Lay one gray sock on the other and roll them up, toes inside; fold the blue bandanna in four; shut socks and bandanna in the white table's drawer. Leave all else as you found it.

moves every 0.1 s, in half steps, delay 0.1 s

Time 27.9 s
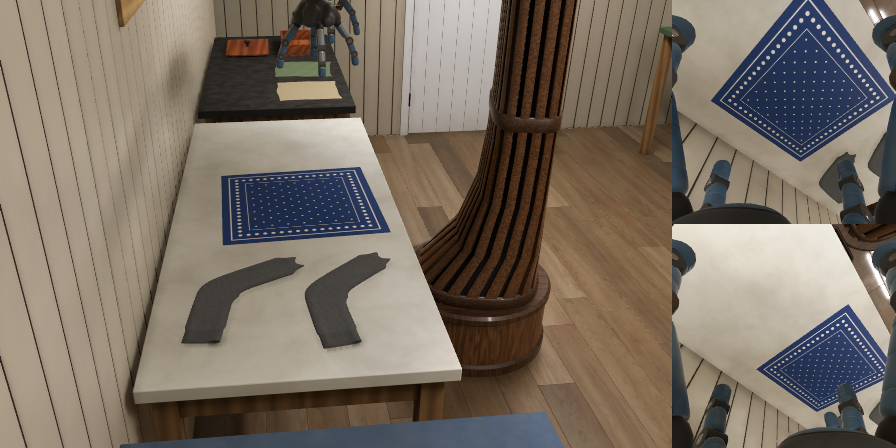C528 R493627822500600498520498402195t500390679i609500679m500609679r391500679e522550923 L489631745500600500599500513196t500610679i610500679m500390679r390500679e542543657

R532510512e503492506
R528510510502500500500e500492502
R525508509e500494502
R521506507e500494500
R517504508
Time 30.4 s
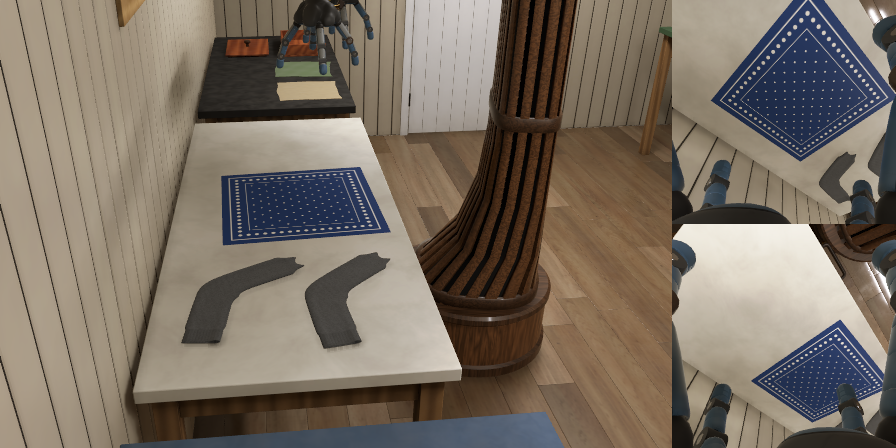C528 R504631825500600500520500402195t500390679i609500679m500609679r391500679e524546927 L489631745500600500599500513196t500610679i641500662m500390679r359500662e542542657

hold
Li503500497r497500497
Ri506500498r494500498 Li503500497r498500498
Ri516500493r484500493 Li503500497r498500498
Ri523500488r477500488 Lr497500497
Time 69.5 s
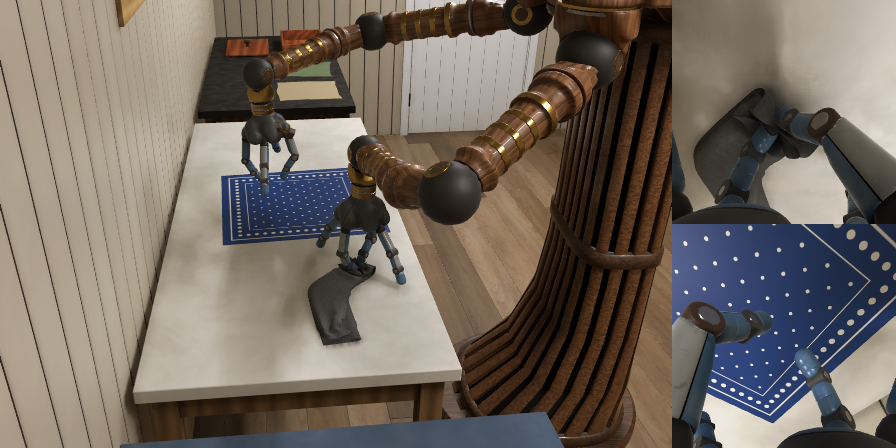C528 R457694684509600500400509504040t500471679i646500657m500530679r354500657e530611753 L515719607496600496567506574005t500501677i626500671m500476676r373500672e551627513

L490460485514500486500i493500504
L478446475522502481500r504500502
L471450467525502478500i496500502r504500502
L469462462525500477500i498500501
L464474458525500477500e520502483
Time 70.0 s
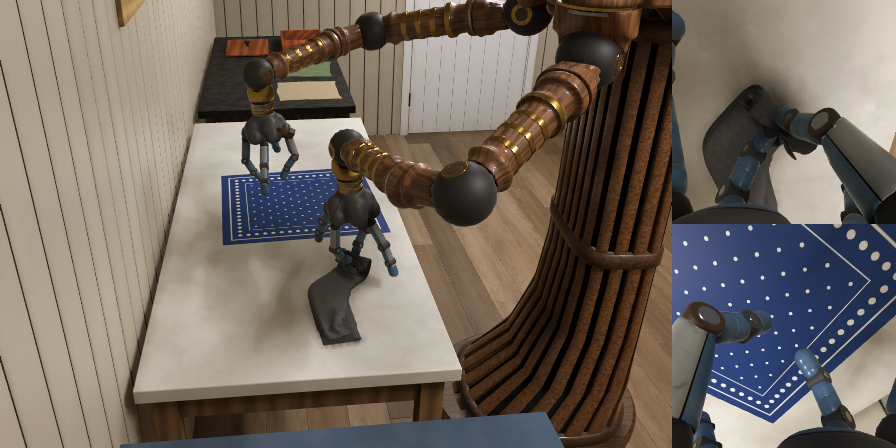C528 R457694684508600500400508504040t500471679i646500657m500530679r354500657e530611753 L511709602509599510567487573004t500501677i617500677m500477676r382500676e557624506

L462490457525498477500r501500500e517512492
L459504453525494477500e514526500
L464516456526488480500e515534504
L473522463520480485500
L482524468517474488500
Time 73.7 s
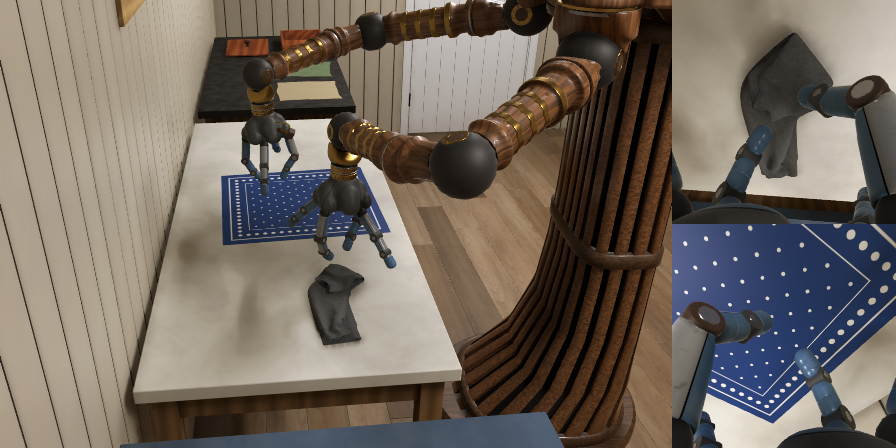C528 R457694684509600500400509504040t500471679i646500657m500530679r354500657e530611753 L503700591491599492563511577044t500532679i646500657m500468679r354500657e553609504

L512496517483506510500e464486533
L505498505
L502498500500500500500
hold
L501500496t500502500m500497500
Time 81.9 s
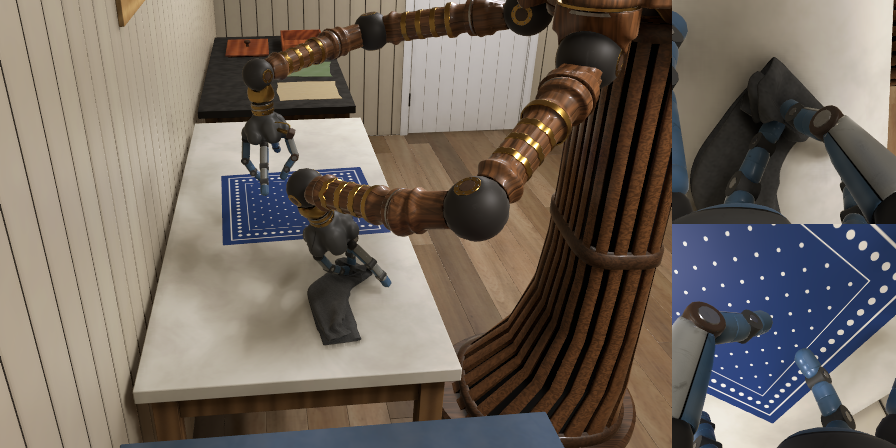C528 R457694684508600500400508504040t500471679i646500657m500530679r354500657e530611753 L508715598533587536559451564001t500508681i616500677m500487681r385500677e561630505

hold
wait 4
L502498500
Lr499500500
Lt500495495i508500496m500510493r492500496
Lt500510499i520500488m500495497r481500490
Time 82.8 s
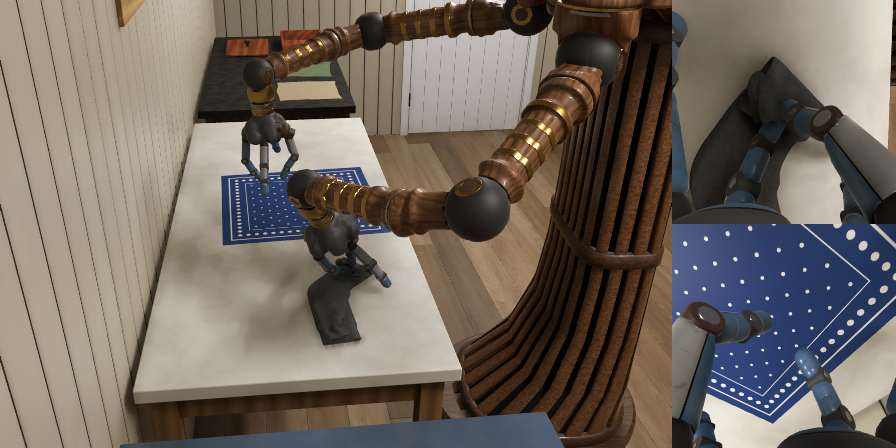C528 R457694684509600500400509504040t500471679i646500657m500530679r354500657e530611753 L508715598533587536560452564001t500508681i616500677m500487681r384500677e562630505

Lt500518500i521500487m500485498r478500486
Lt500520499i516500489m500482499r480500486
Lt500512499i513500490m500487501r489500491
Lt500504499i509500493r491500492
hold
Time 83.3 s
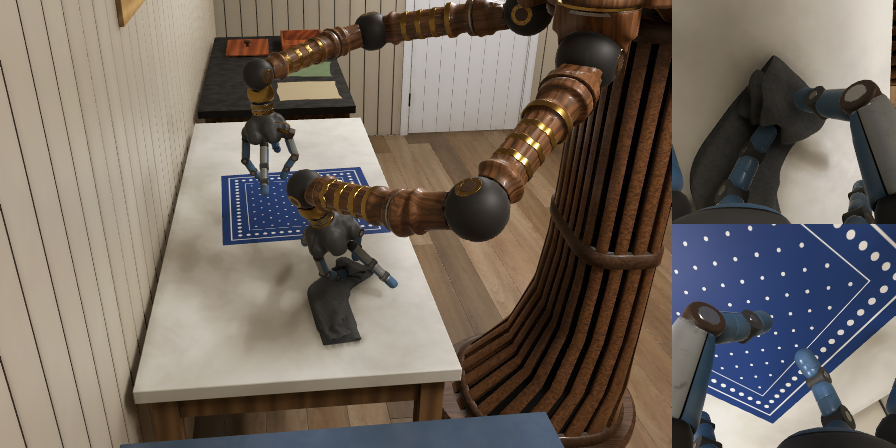C528 R457694684509600500400509504040t500471679i646500657m500530679r354500657e530611753 L508715598533587536560452564036t500529679i640500662m500473678r359500662e562630505

Lr497500497
Lr495500496
L500494500498500500500
L498472498491500507500m500498501r498500498
L497450496484500514500
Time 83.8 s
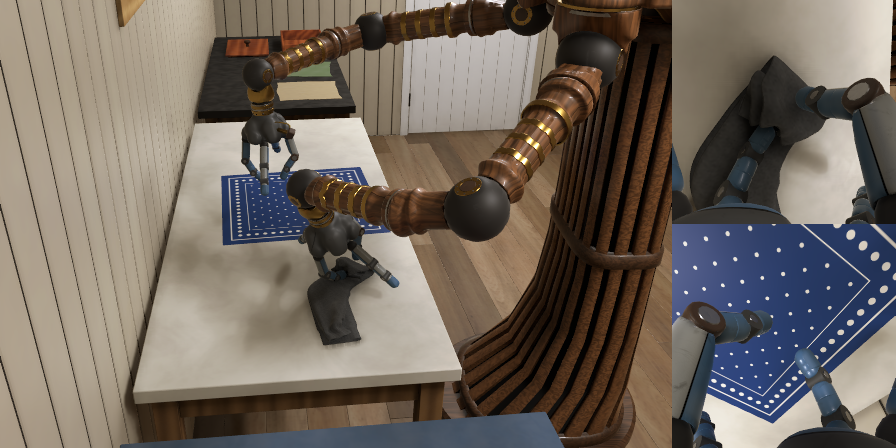C528 R457694684509600500400509504040t500471679i646500657m500530679r354500657e530611753 L508714598533588535560452564038t500529679i646500658m500472678r354500658e561630505

L504446499480500519500m500500501
L509456507477500521500
L511470511475500523500m500501500e471448506
L514480514475500523500e467452512
L518486516475500523500
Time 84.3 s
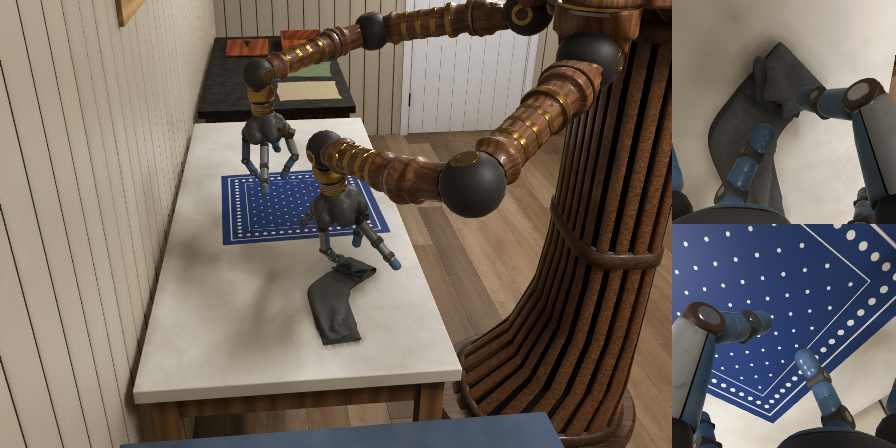C528 R457694684509600500400509504040t500471679i646500657m500530679r354500657e530611753 L508703598515597517566477572039t500529679i646500658m500471680r354500658e557616502

L520488517475502523500
L520488515475502523500
L518488518475500523500
L520490517473500522500
L518490516475500522500e449480553
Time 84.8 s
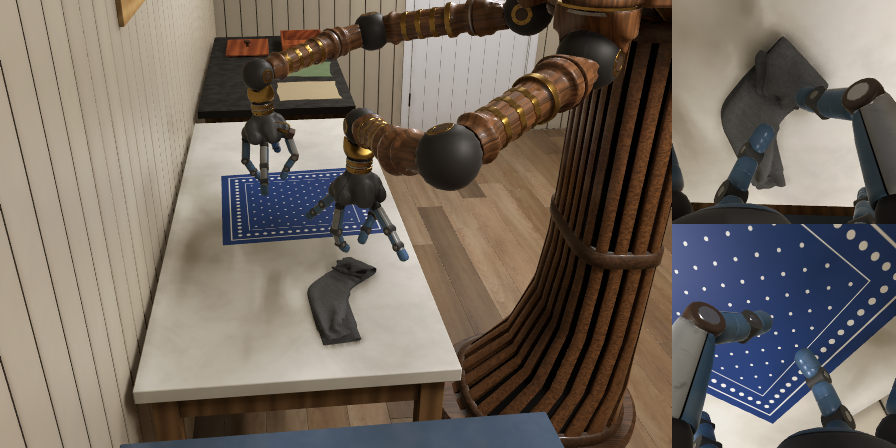C528 R457694684509600500400509504040t500471679i646500657m500530679r354500657e530611753 L512700601492599493567511573038t500529679i646500658m500471679r354500658e547608509

L511492511486500514500
hold
hold
hold
hold
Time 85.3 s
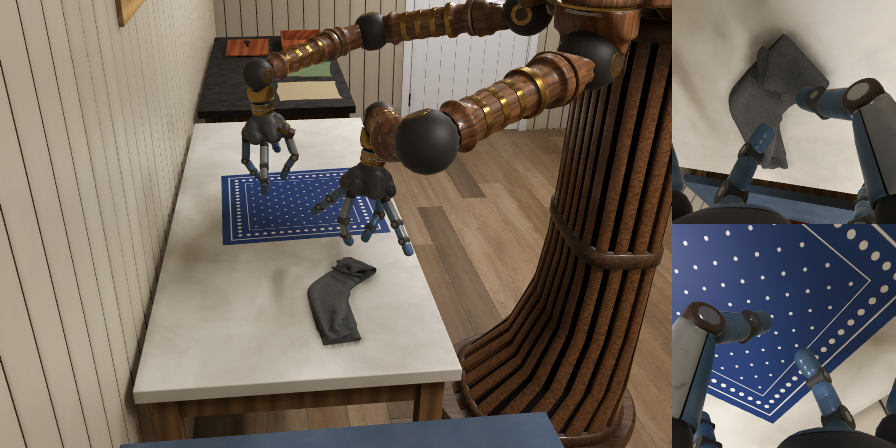C528 R457694684509600500400509504040t500471679i646500657m500530679r354500657e530611753 L514699603482597481565526571038t500529679i646500658m500471679r354500658e540605517

hold
L508530515509500491500t500494500m500506500
L514562526520502481500e519552491
L513566520518502483500t500495500e519550493
R502498500 L510556513511500490500t500496498i499500501m500506497r501500501e514542498
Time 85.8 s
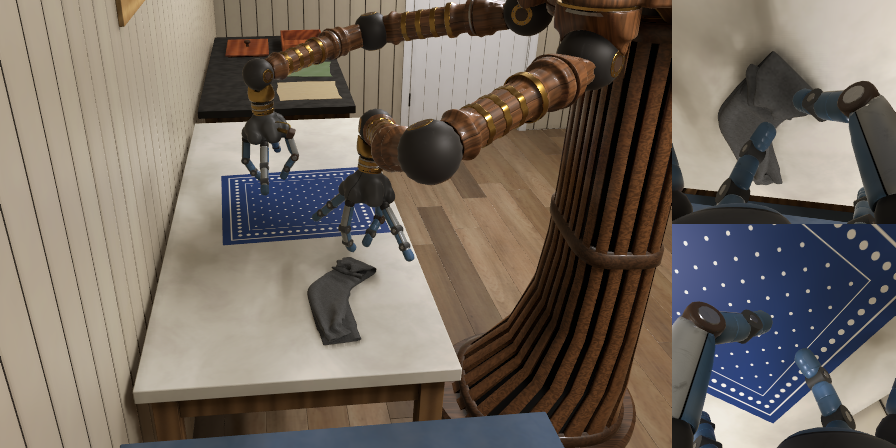C528 R457694684508600500400508504040t500471679i646500657m500530679r354500657e530611753 L516706606490599488567516572030t500525679i646500658m500475680r354500658e542611516

L505550507506500497500t500499500i500500499m500501500r500500499e510536501
L502544502r500500499e506528503
L502524500502500500500m500499501r499500499e504516501
L502506500i505500496
Li505500496m501498501
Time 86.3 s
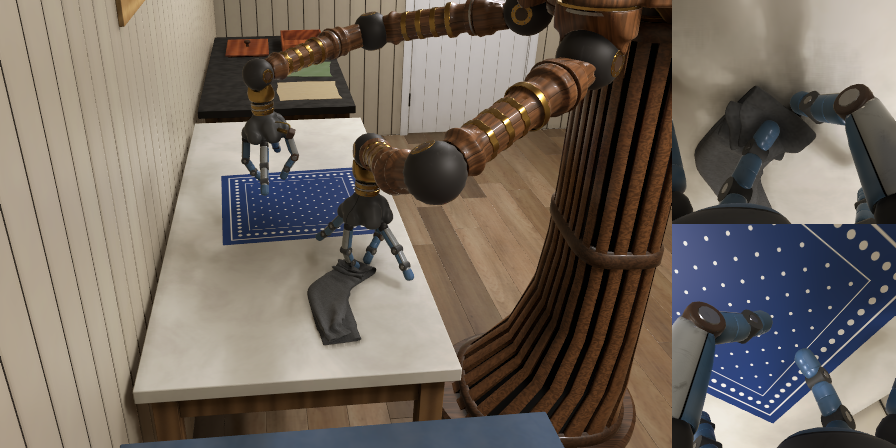C528 R457694684508600500400508504040t500471679i646500657m500530679r354500657e530611753 L517718608494600493568509573024t500522679i642500661m499479678r354500657e545619516

hold
Li502500498
Lt500497500m501501501
Lt500494500m501503501
Lm501503501
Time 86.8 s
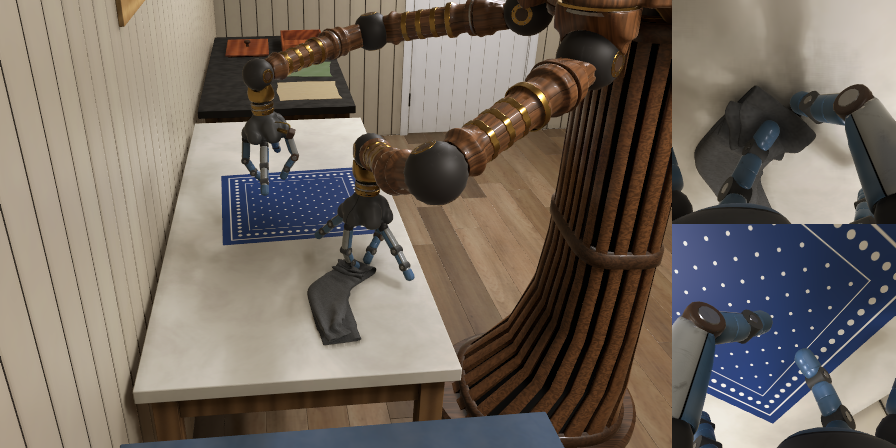C528 R457694684509600500400509504040t500471679i646500657m500530679r354500657e530611753 L517718608494600493568509573023t500522679i646500658m499479678r354500657e545619516

Lt500494500m501498501
Lt500495500
Lt500494500
Lt500494500
Lt500494500
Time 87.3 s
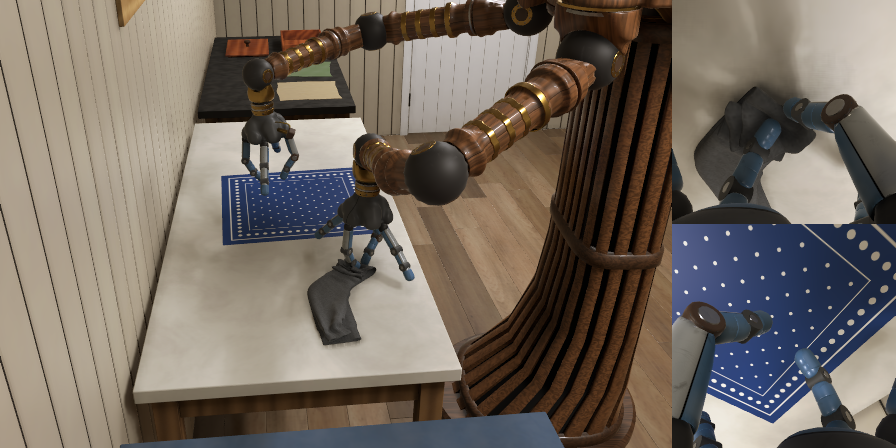C528 R457694684509600500400509504040t500471679i646500657m500530679r354500657e530611753 L517718608494600494568509573011t500512679i646500658m500481678r354500657e545619516

Lt500494499
Lt500493500
Lm500501500r501500501
Lt500495496i496500504m500507497r504500504
Lt500494494i493500506m500511495r508500506
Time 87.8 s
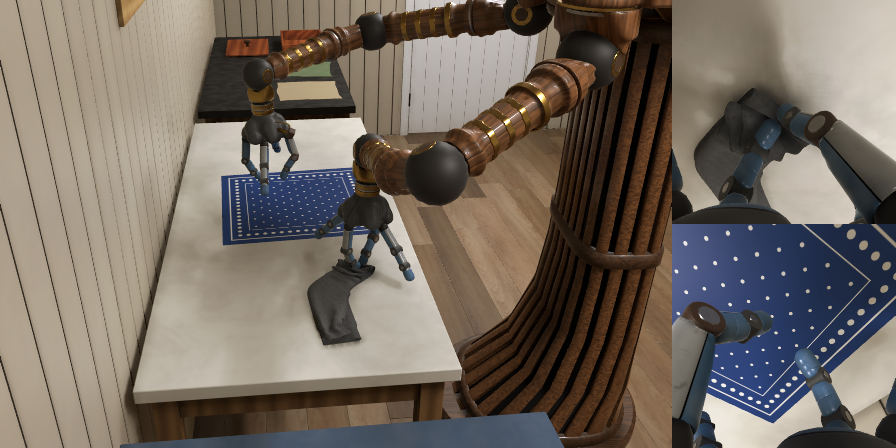C528 R457694684509600500400509504040t500471679i646500657m500530679r354500657e530611753 L517719608494600494568509573002t500503680i646500658m500482678r354500657e545619516

Lt500494494i492500506m500511495r508500506
Li492500506r508500506
Li492500506r508500506
Li492500505r508500505
Li492500505r508500505
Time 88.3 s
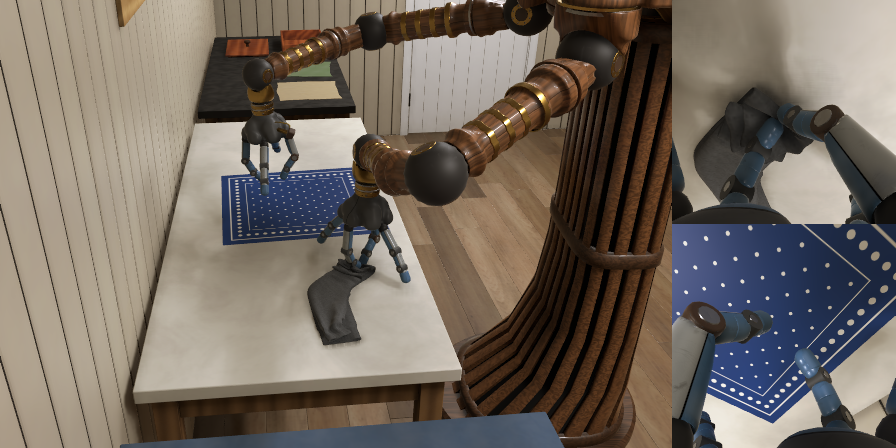C528 R457694684509600500400509504040t500471679i646500657m500530679r354500657e530611753 L517719608494600494568509573000t500504678i635500666m500485676r365500666e545619516

Li492500505r508500505
Li492500505r508500505
L502496498502500498500i491500505r509500505
L492474489511500490500r507500504
L481454478520500481500i496500502r505500502
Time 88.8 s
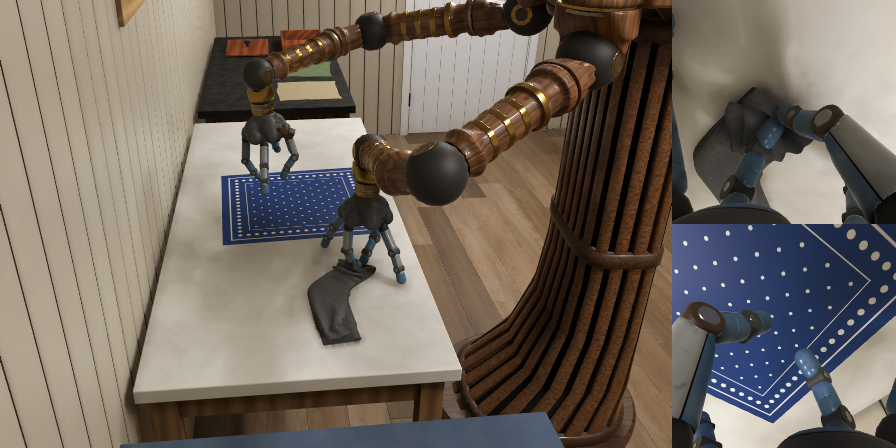C528 R457694684509600500400509504040t500471679i646500657m500530679r354500657e530611753 L517718608495600494568508573000t500505678i622500674m500485676r378500674e545619515

L474454469523500477500i497500501r504500501
L470464468525500477500i497500501e533492463
L467474464527500476500e531502472
L465484462527500476500
L465502462527498476500i499500500
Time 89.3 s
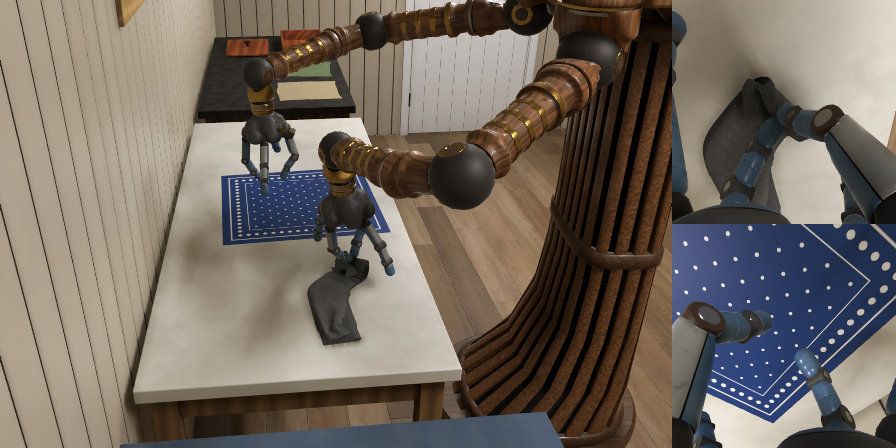C528 R457694684508600500400508504040t500471679i646500657m500530679r354500657e530611753 L510708601515598516567478571000t500504678i616500677m500485677r385500677e555616504

L464518460525498477500
L469528466520500481500
L472528469513500488500
L474522473505500493500
L478516475502500498500
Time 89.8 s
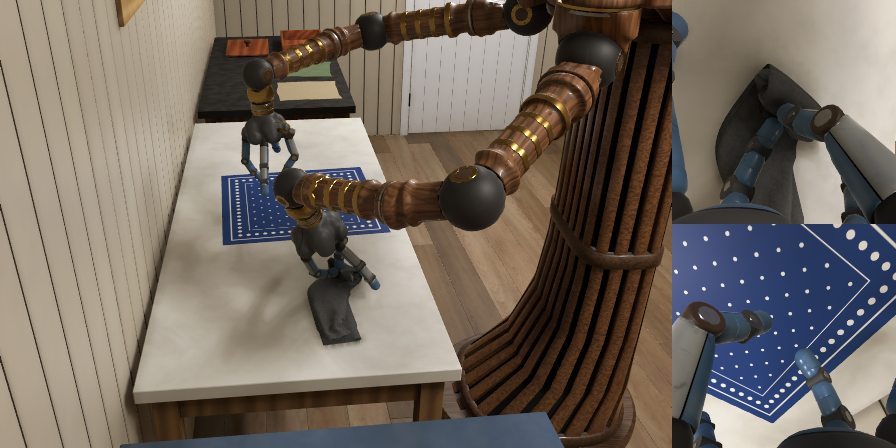C528 R457694684508600500400508504040t500471679i646500657m500530679r354500657e530611753 L501713591533587536560451564000t500504678i615500677m500485677r385500677e559625505

L488508485500500500500
L497500496
hold
hold
hold
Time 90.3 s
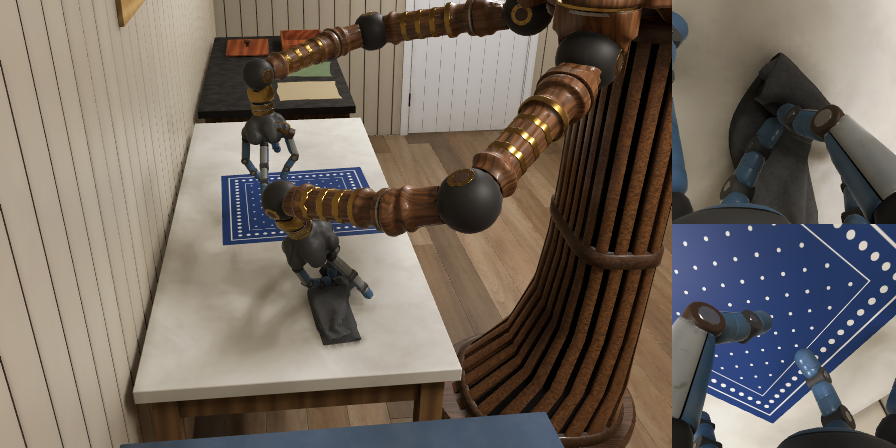C528 R457694684508600500400508504040t500471679i646500657m500530679r354500657e530611753 L497715587534586537559450563000t500504678i615500677m500485677r385500677e558627506

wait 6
Lt500492496
hold
hold
Lt500495496i503500499m500507496r497500499
Lt500508499i513500493m500498499r485500493
Lt500520501i525500485m500489501r481500490
Lt500524502m500485503r479500487
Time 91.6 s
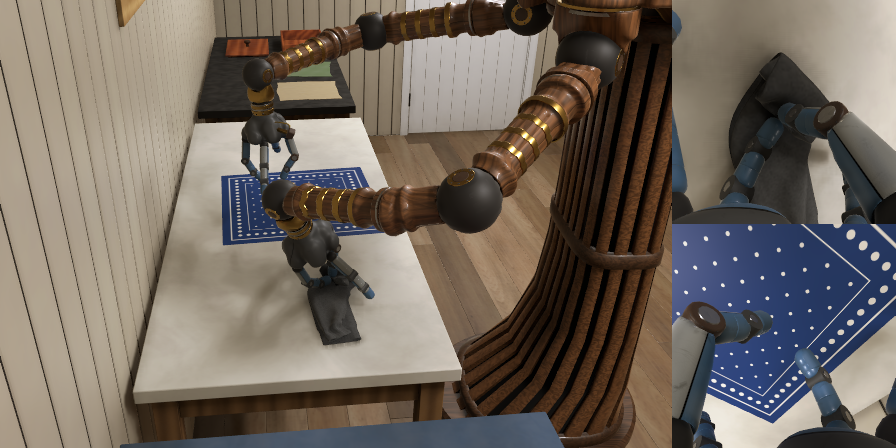C528 R457694684509600500400509504040t500471679i646500657m500530679r354500657e530611753 L497715588534587537559450563004t500508677i623500673m500485676r375500673e558627506

Lt500517501i514500490r484500488
Lt500508500i509500493r489500491
hold
Li504500497r495500496
Lm500498500r496500496
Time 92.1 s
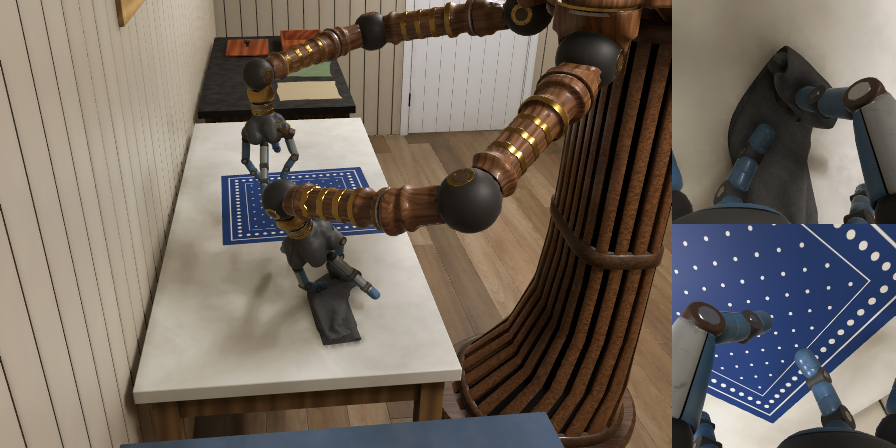C528 R457694684509600500400509504040t500471679i646500657m500530679r354500657e530611753 L497715588534587537559450563039t500530679i645500658m500472679r357500660e558627506

Lr498500498
L500484498497500504500e492484499
L495458493489500510500m501498501e490458489
L495444493482500517500
L502448502479500521500m500500501
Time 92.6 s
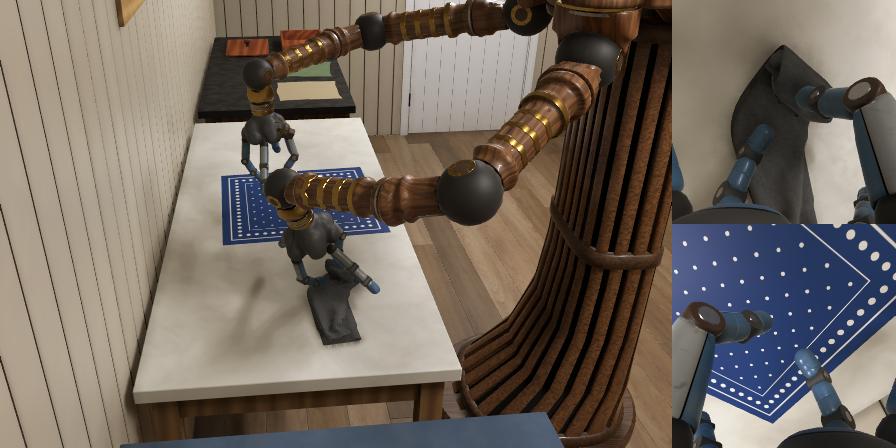C528 R457694684509600500400509504040t500471679i646500657m500530679r354500657e530611753 L496709586529590531562457566041t500530679i646500657m500470679r354500658e558622504

L511462511477500521500m500501500
L516476514475500523500
L518484518473500526500
L523486521473500524500
L525486523473500524500e466458521
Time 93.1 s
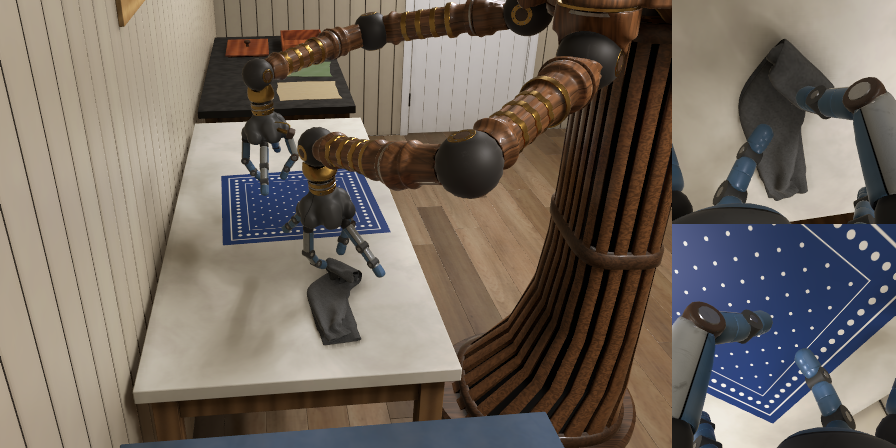C528 R457694684509600500400509504040t500471679i646500657m500530679r354500657e530611753 L499702588507599508568489573040t500530679i646500657m500470679r354500658e556608501

L525490521473500526500
L525490523473500526500
L525488523473500524500
L518490518480500519500
L509496509491500509500
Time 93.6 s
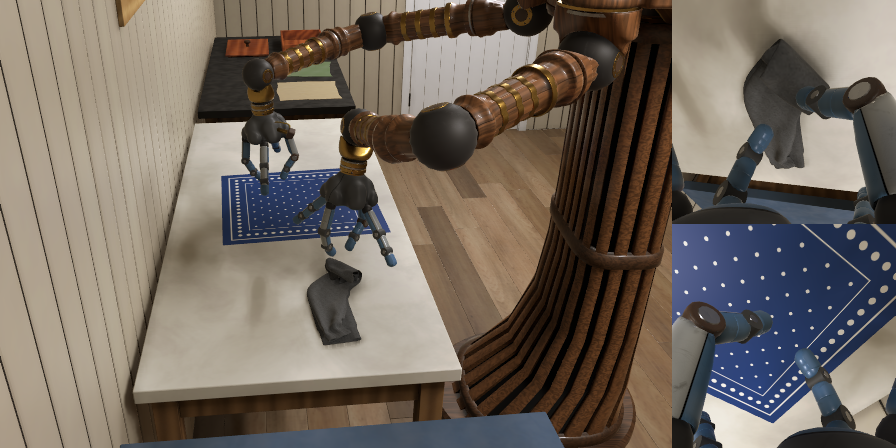C528 R457694684509600500400509504040t500471679i646500657m500530679r354500657e530611753 L504699594484597483566523571040t500530679i646500657m500470679r354500658e546600509

hold
hold
hold
hold
L508534511507496493500t500497500m500503500e501526504
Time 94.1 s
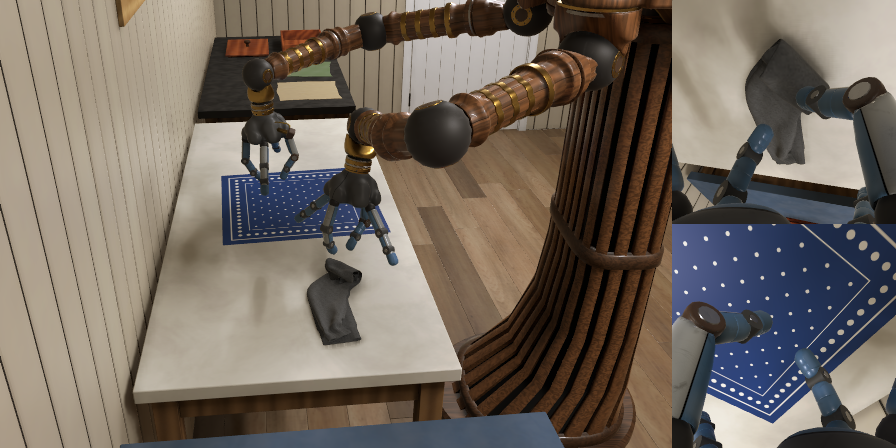C528 R457694684509600500400509504040t500471679i646500657m500530679r354500657e530611753 L505699594482597481566526571040t500530679i646500657m500470679r354500658e544599511

L511566519512492486500t500498499m500503499e504550503
L508566513511494490500t500495498i498500502m500508497r503500503
L505552507505498495500t500499500i499500500m500501500r500500499
L504544503t500498500i499500501m500503499r501500501
L502538502502500502500t500500501i501500499m500499501r499500499
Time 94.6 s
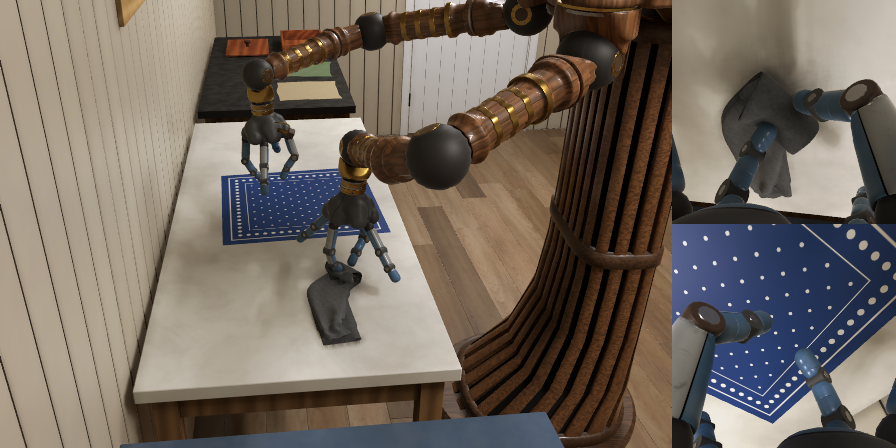C528 R457694684509600500400509504040t500471679i646500657m500530679r354500657e530611753 L506714597490599487564516575032t500526678i644500660m500475678r356500659e545610512

L502522500m500501500e501512504
Lt500497498i500500499m500505498r499500499
L502502502t500499500i502500498m500499501r498500498
Lt500497499i502500498m500502499r499500499
Lt500495498i499500500m500506497r502500502
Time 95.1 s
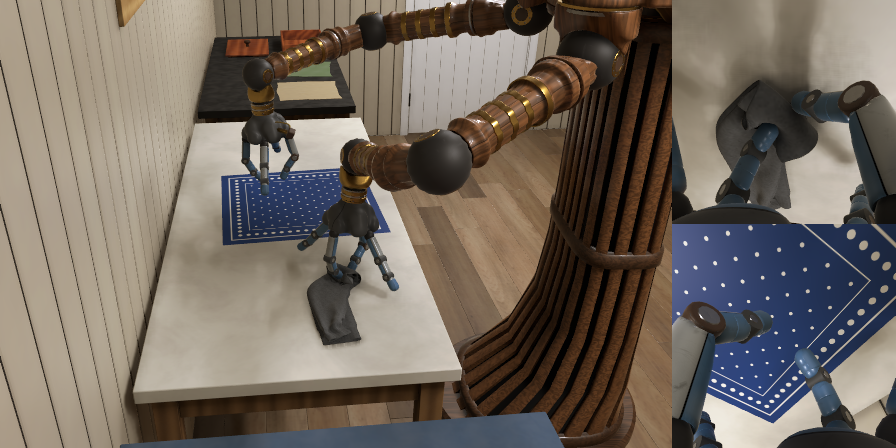C528 R457694684509600500400509504040t500471679i646500657m500530679r354500657e530611753 L506718597489599488564516575027t500524678i641500662m500478677r357500661e545612513

Lt500494497i495500504m500508496r506500505
Li493500505r508500506
L504500501i495500504m500504499r508500506
Li497500502r506500504
Lr507500504
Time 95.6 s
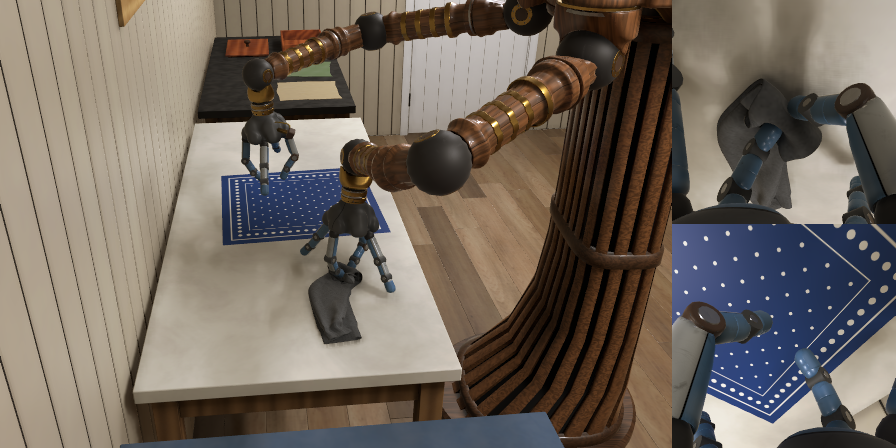C528 R457694684509600500400509504040t500471679i646500657m500530679r354500657e530611753 L506718597489599488564516575016t500518675i630500671m500483674r367500668e545613513

Lr506500504
Lt500499500i501500499m500503499r507500504
Lr506500503
L497488496505502493500r504500502
L490466487516502484500t500498500r504500502
L483456478524500481500r504500502
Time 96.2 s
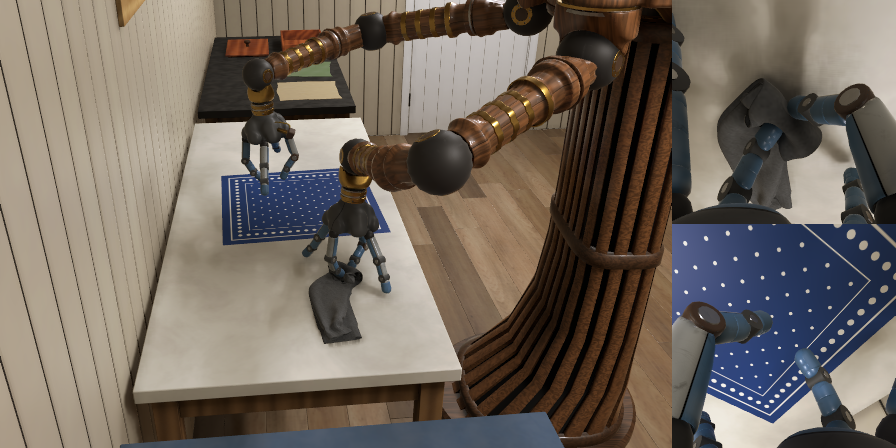C528 R457694684509600500400509504040t500471679i646500657m500530679r354500657e530611753 L506717597491599489565514575014t500518675i624500674m500484674r378500674e546612512

L480456472528496480500m500502499
L480462470526490480500t500498499r503500501
L478470471524484481500m500502499e529508476
L478478471524480483500r502500501e529512478
L480484470522478485500m500502500r502500501
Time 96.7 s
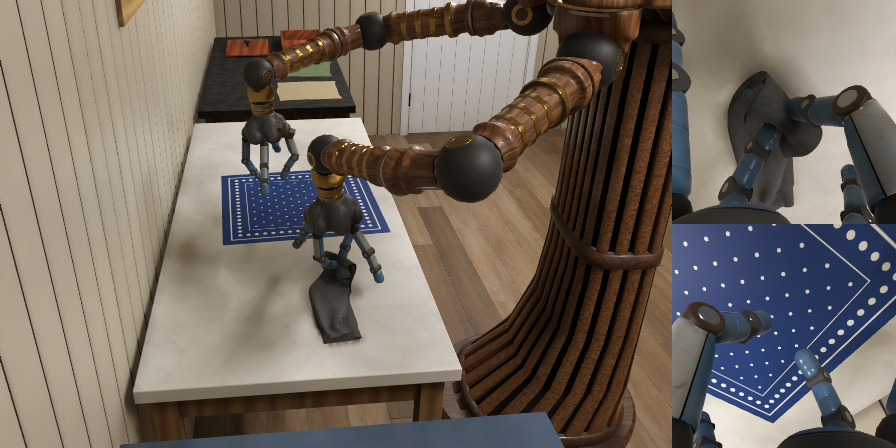C528 R457694684508600500400508504040t500471679i646500657m500530679r354500657e530611753 L501707590509599513559484579011t500517675i624500674m500486674r383500676e557610501

L484494472521476489500
L490504473517474492500r501500500
L493508475515470494500t500498500m500503499
L493512477515470494500
L495514474513470494500
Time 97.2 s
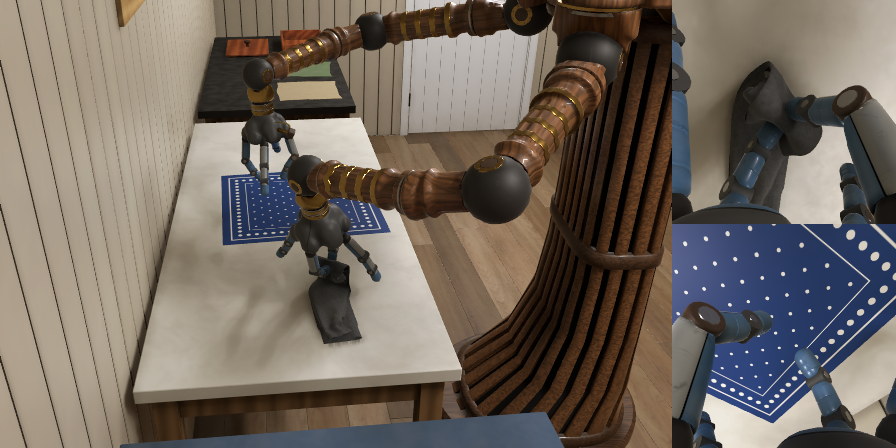C528 R457694684508600500400508504040t500471679i646500657m500530679r354500657e530611753 L497706583513593535536463586010t500516675i624500674m500487674r385500677e568618495

L499518474514468496500t500497499m500503499e541530487
L501520474512468498500
L502520471510468499500
L505518473508468499500m500503499
L507510473502466502500
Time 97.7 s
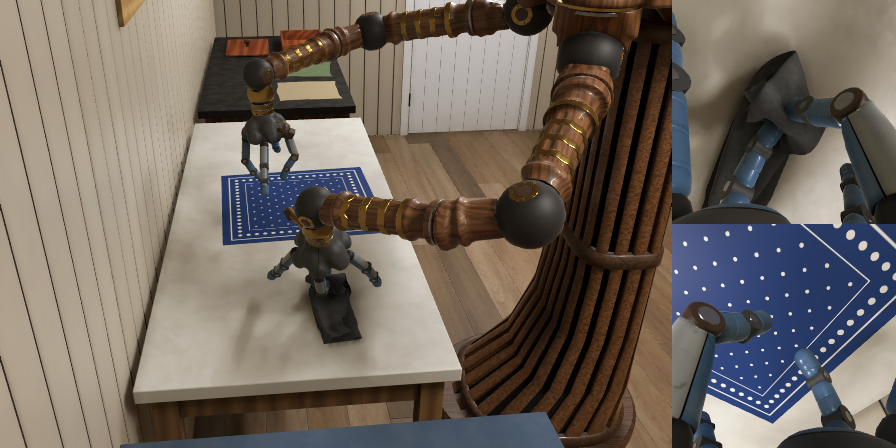C528 R457694684508600500400509504040t500471679i646500657m500530679r354500657e530611753 L495711575504587549507451587008t500515676i624500674m500487674r385500677e581627490

L506504481500474502500t500497499
hold
Lm499504498
L500498502498500500500
Lt500497498
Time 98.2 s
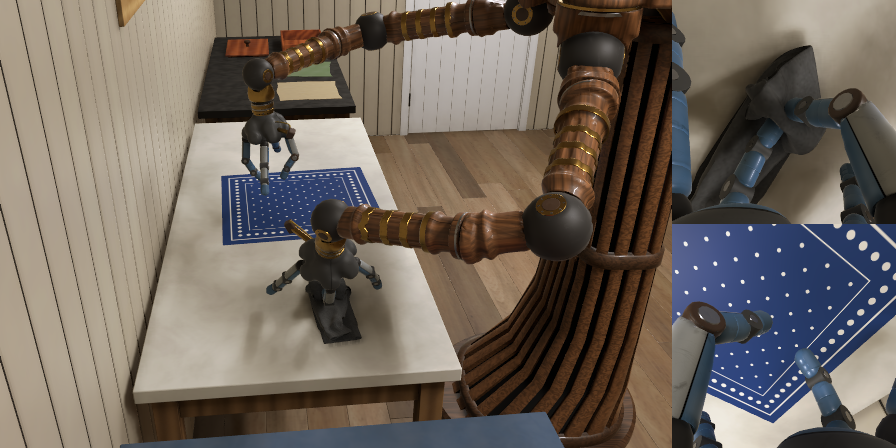C528 R457694684508600500400509504040t500471679i646500657m500530679r354500657e530611753 L496713571495586550492450586007t500515676i624500674m501488675r385500677e589629488

L504498501500500500500
L504498501
hold
L502498502
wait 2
L502488514510512501500
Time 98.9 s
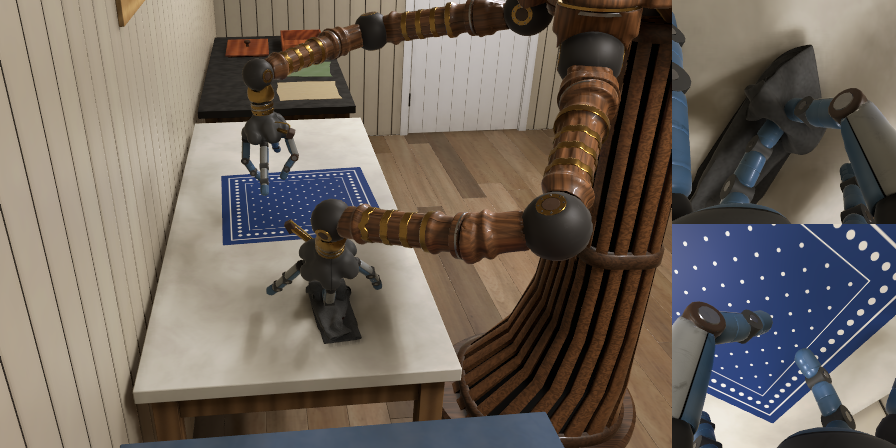C528 R457694684509600500400509504040t500471679i646500657m500530679r354500657e530611753 L496713571495587550492450586007t500514676i624500674m500488674r385500677e589629488

L501480526520524499500
L500480530522528499500
L500482532524528499500
L502488532524526497500
L506494529526526495500e460526534
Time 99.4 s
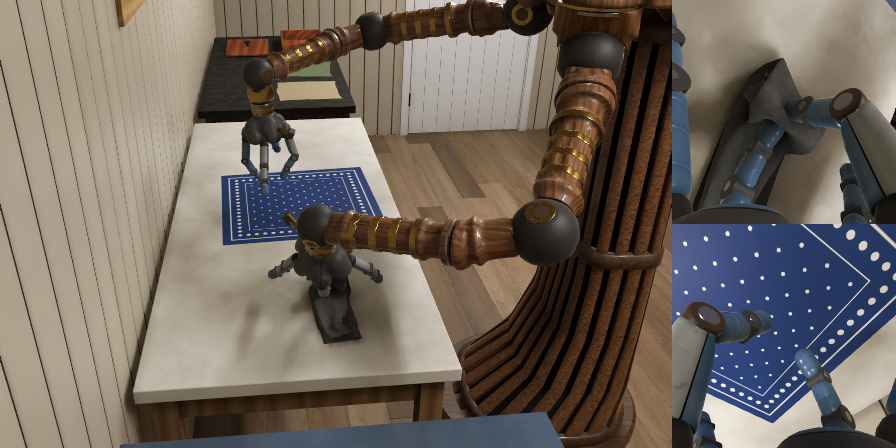C528 R457694684509600500400509504040t500471679i646500657m500530679r354500657e530611753 L496709578507577563508436577007t500515676i624500674m500488674r385500677e586635492

L508498531526526495500
L508498529524524495500
L507498519514514496500
L503498508504504499500
L502498502
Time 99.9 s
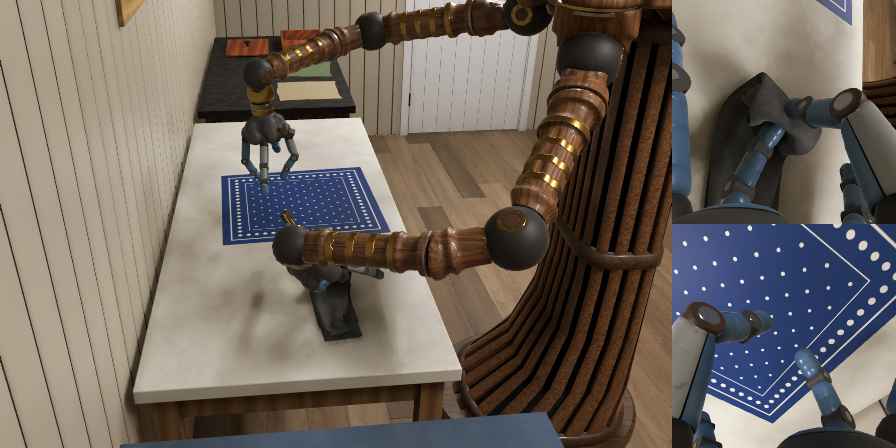C528 R457694684509600500400509504040t500471679i646500657m500530679r354500657e530611753 L498708585525562575520421559007t500515676i624500674m500488674r385500677e578642500

L504498501500500500500
L502498502
hold
hold
hold
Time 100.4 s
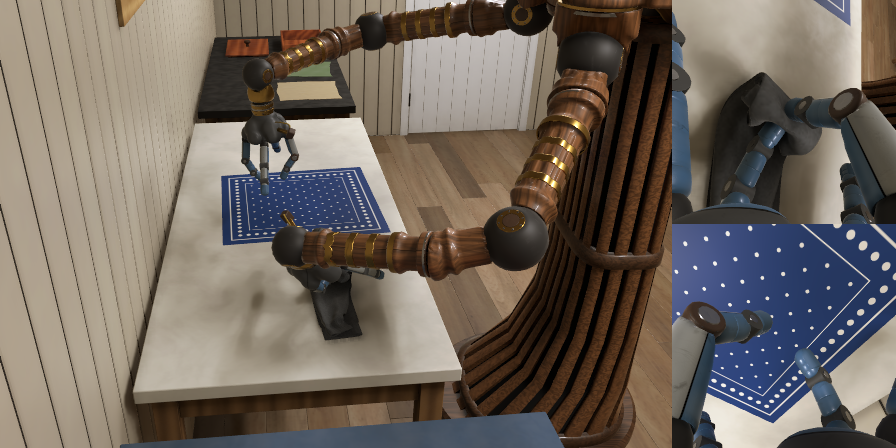C528 R457694684509600500400509504040t500471679i646500657m500530679r354500657e530611753 L498708585525562575520421558007t500515676i624500674m500488674r385500677e578642500

L507498509487506506500
L510498517475514511500
L511496521470516514500
L513496520470516514500
L513496520472516516500e460450501
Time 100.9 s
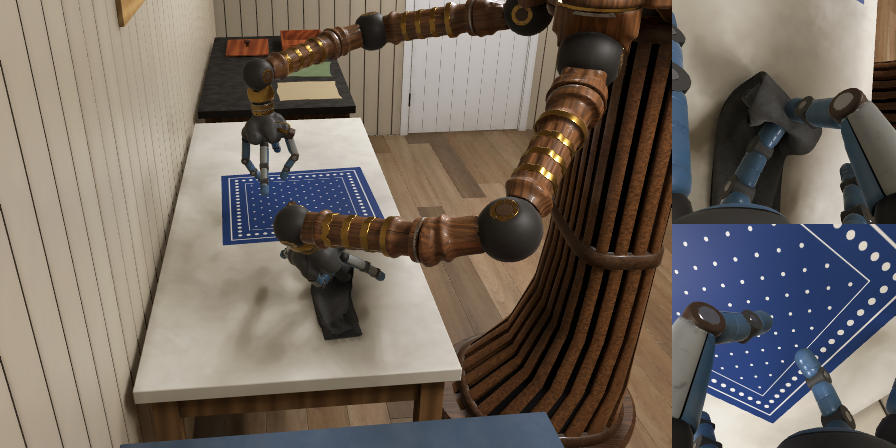C528 R457694684509600500400509504040t500471679i646500657m500530679r354500657e530611753 L499709587526574562530433567007t500515676i624500674m499488674r385500677e574635499

L513498520472516514500
L511500519470514514500
L513504519470514516500t500497499
L515504518472514518500
L517506518472512520500
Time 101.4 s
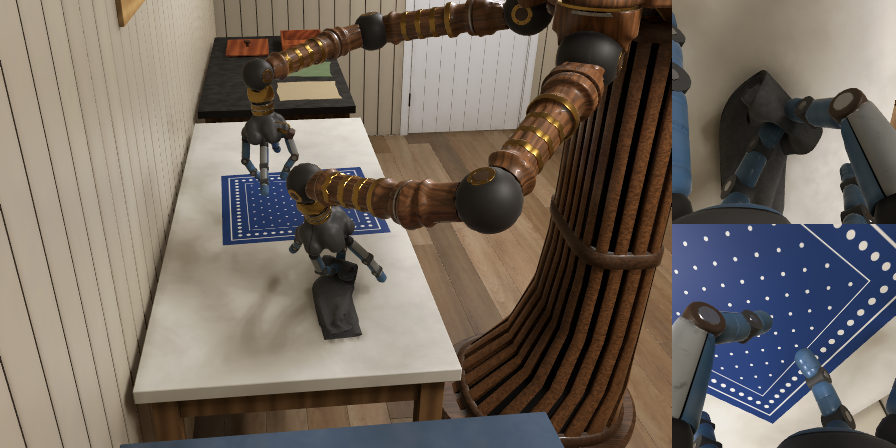C528 R457694684509600500400509504040t500471679i646500657m500530679r354500657e530611753 L502710592521591535549459577007t500514676i624500674m499488675r385500677e564622499

L515510520472512520500m501504498
L515512518472512520500
L514512516473510522500e456472530
L514514516473510522500
L516520514471506522500
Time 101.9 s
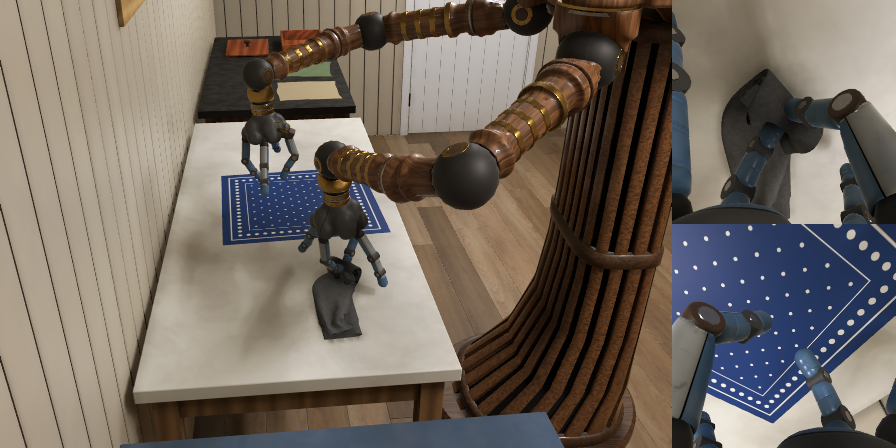C528 R457694684509600500400509504040t500471679i646500657m500530679r354500657e530611753 L505713595505600507562491578007t500514676i624500674m499488675r385500677e554614504

L514522512473502522500
L507514507483500512500
hold
L504502501500500500500
hold
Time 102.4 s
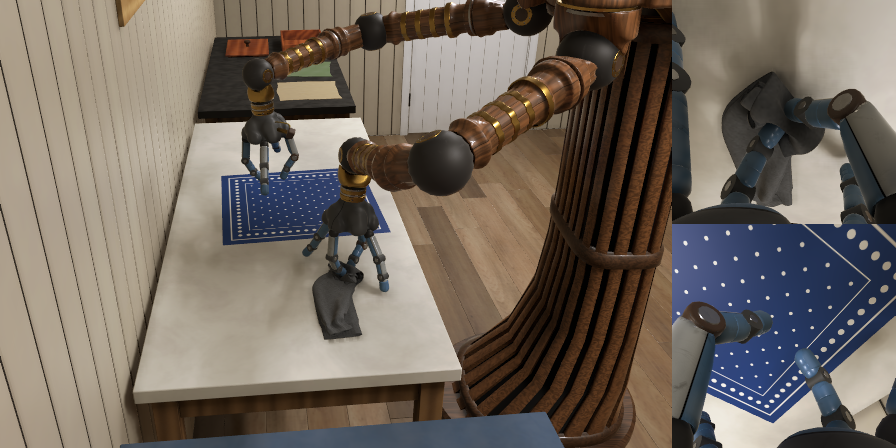C528 R457694684509600500400509504040t500471679i646500657m500530679r354500657e530611753 L507717597491599489564514576006t500514676i624500674m499488675r385500677e546613512

L502500500
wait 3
Lt500499499m501502499r496500498
Lt500506501i514500490m501493502r485500492
Lt500513502i521500484m501485503r479500487
Lt500514502i518500486m501483504r478500486
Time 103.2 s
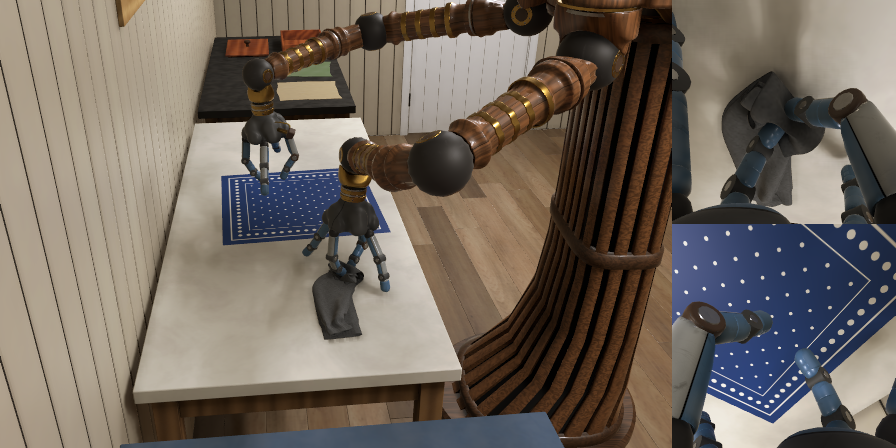C528 R457694684509600500400509504040t500471679i646500657m500530679r354500657e530611753 L507717597491599489564514575009t500516676i625500673m499487675r379500674e546613512

Lt500511502i513500489m500484504r483500487
Lt500504501i508500493m500489503r491500493
Li508500494m500493502r495500496
Li507500494m500496501
hold
